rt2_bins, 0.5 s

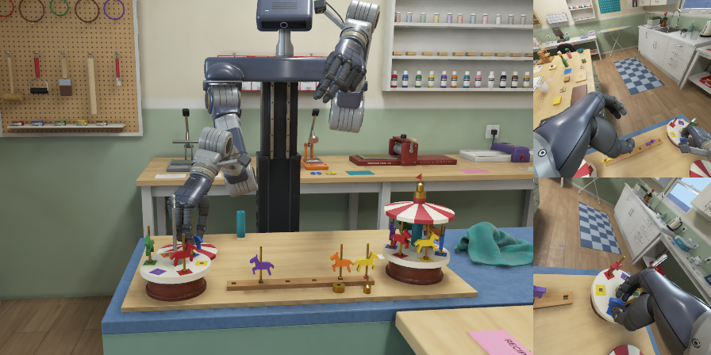R 645 -282 114, 9 2 -100, 81 -59 6, 22, tips 14 28 124, 24 65 125, 6 65 125, -10 40 64, -21 39 58. L 666 -5 434, 0 -50 -87, -100 0 0, 47, tips 15 -16 125, 24 -78 125, 7 -78 125, -10 -41 66, -21 -39 60. Base. Camera 1675 -220 470, -97 10 -21, 10 100 1

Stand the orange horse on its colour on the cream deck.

0 133 144 148 128 128 128 197 128 128 128 128 128 128 128 128 128 128 128 130 128 128 129 128 128 128 128 128 128 130 128 128 128 128 128 128 128 128 128 128 128 128 128 128 128 128 128 128
